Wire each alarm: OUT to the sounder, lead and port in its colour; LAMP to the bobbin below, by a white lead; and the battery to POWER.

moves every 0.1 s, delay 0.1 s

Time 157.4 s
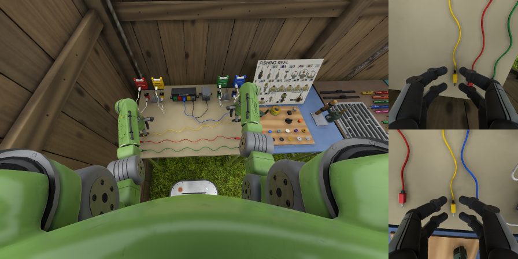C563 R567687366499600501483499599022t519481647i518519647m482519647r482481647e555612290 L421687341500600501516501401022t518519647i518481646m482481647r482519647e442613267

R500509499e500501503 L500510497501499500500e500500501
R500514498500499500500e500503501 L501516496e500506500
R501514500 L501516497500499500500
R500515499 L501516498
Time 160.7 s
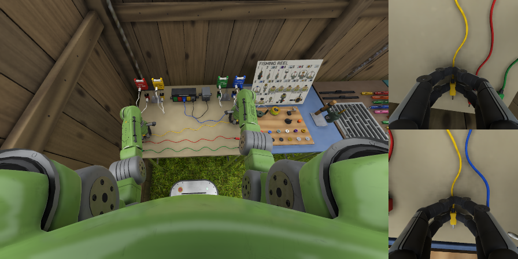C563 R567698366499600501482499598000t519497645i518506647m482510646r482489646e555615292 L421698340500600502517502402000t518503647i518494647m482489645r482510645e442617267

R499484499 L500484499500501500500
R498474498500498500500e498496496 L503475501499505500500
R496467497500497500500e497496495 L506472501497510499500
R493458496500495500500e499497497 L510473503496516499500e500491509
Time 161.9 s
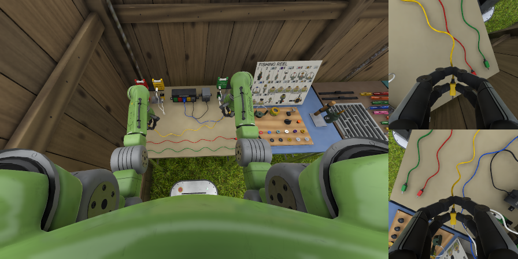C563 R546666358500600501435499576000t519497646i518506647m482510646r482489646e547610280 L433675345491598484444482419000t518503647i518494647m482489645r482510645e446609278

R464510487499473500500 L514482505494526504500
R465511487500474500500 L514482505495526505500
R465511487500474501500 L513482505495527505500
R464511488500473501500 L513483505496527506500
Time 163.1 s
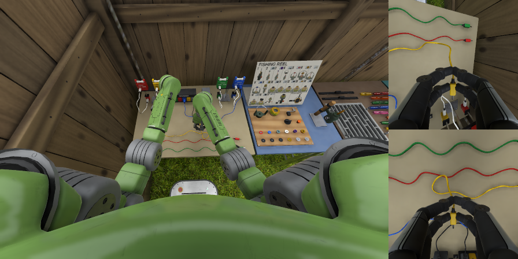C563 R509683347500600501400500497000t519497646i518506647m482510646r482489646e537618274 L447662352458590494410458498000t518503647i518494647m482489645r482510645e457610280

hold
hold
L500500499
B503500500
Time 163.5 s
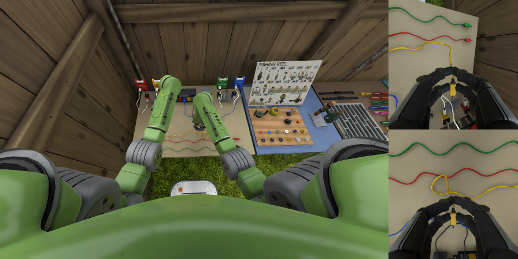C563 R509683347499600501400499497000t519497646i518506647m482510646r482489646e537618275 L447662352458590494409458497000t518503647i518494647m482489645r482510645e457610281

B511500500
B522500500
B534500500
B542499500
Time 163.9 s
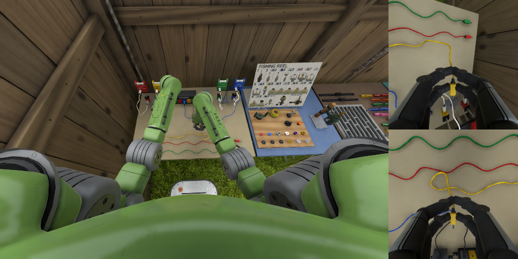C563 R509682349499600501400499497000t519497646i518506647m482510646r482489646e537618278 L447662354458590494409458497000t518503647i518494647m482489645r482510645e457610284

B547499500
B548499500
B546500499
B540500499
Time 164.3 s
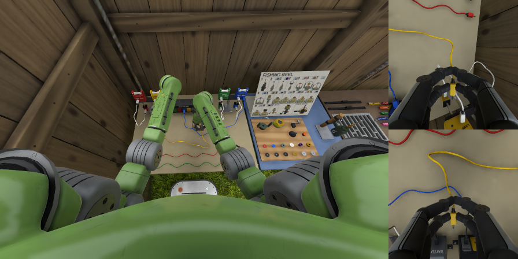C563 R509683346499600500400499497000t519497646i518506647m482510646r482489646e537618273 L447663352458590493409458497000t518503647i518494647m482489645r482510645e457610279

B530500500
B519499500
B508500500
hold
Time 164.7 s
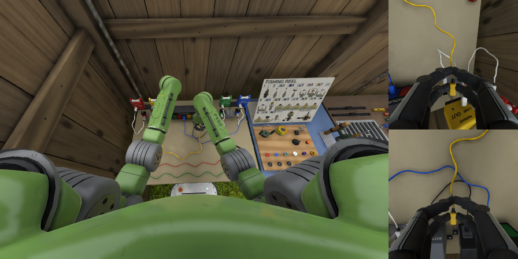C563 R509683346499600500400499497000t519497645i518506647m482510646r482489646e537618272 L447663351458590494409458497000t518503647i518494647m482489645r482510645e457610278

hold
hold
hold
hold
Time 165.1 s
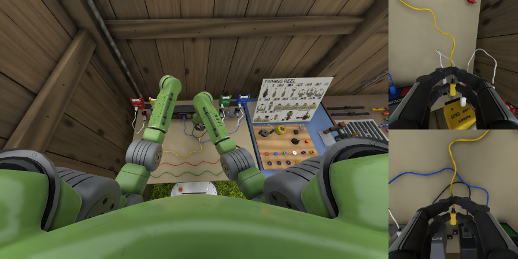C563 R509683347499600501400499497000t519497645i518506647m482510646r482489646e537618276 L447662353458590494409458497000t518503647i518494647m482489645r482510645e457610282

hold
hold
hold
hold
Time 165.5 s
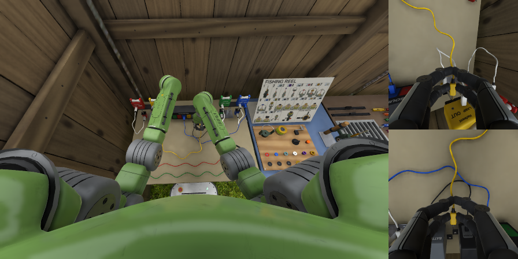C563 R509683347499600500400499497000t519497645i518506647m482510646r482489646e537618274 L447662352458590494409458497000t518503647i518494647m482489645r482510645e457610280

hold
hold
hold
L500500500
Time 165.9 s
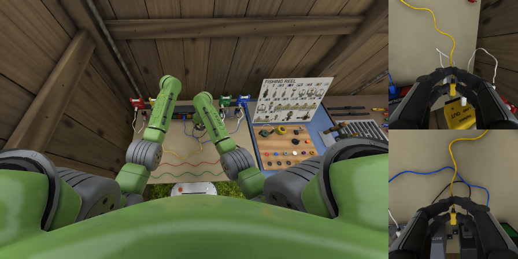C563 R509683347499600501400499497000t519497645i518506647m482510646r482489646e537618275 L447662352458590494409458497000t518503647i518494647m482489645r482510645e457610281

L500499502
L500499503
L500499503501499500500
L500499504
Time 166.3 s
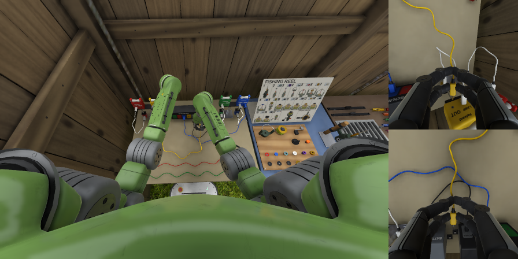C563 R509683347499600501400499497000t519497646i518506647m482510646r482489646e537618274 L447662354458590494410458497000t518503647i518494647m482489645r482510645e457610282

L500499504
L500500504
L500500504
L500499504
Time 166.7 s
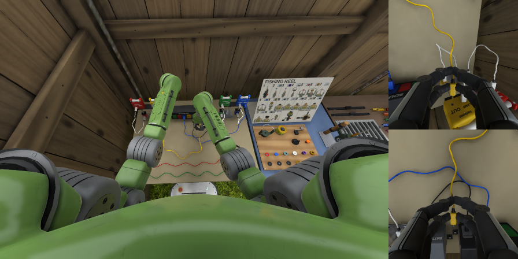C563 R509683347499600501400499497000t519497645i518506647m482510646r482489646e537618274 L447663356458590494410458496000t518503647i518494647m482489645r482510645e457609284

L500498504
L500499503500499500500
L500500503
L500499504
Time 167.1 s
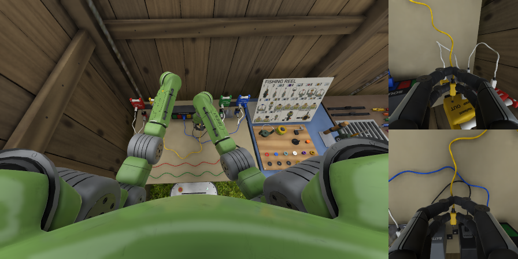C563 R509683347499600501400499497000t519497645i518506647m482510646r482489646e537618274 L447662358458591493410458495000t518503647i518494647m482489645r482510645e457608286

L500499504
L500499503
L500500503
L500499504
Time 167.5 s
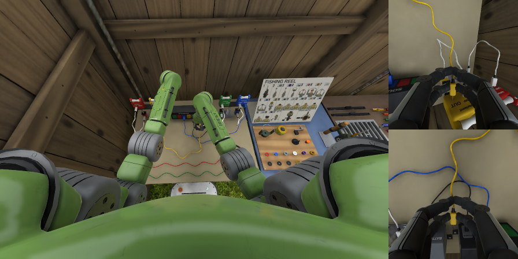C563 R509683347499600501400499497000t519497645i518506647m482510646r482489646e537618274 L447663360458590493410458495000t518503647i518494647m482489645r482510645e458608288

L500498504
L501498504
L501497505
L501497506
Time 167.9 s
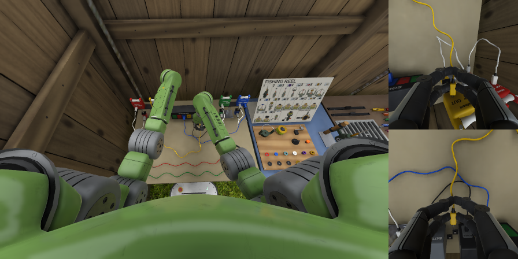C563 R509683347499600501400499497000t519497645i518506647m482510646r482489646e537618275 L447662362458590493410458496000t518503647i518494647m482489645r482510645e458607290

L501496507
L501496508
L501495508
L502495508
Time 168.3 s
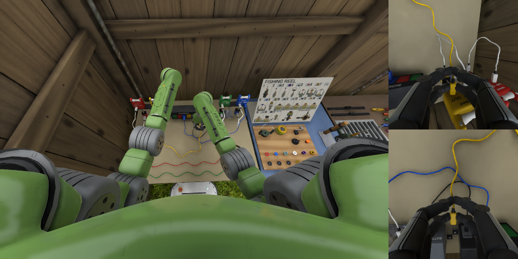C563 R509683347499600501400499497000t519497645i518506647m482510646r482489646e537618276 L447662364458590492410457496000t518503647i518494647m482489646r482510645e458606293

L502495508
L502496507
L502497504
L501497502
